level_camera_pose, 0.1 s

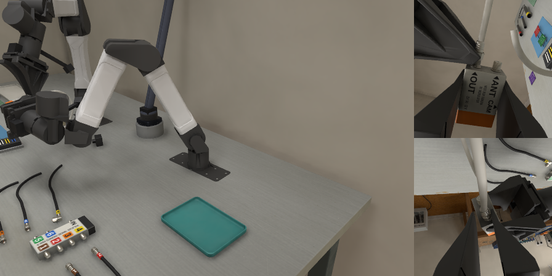R -496 280 895, -14 82 -56, 92 -11 -39, 21. L -500 300 864, -81 -11 57, -8 99 9, 44. Camera 495, 0 42 91, 100 0 0
R376570474486582444592489461021 L375575466419489557492599509044

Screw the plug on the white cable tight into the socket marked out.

R377570473458579456589528464021 L375575466419489557492599509034
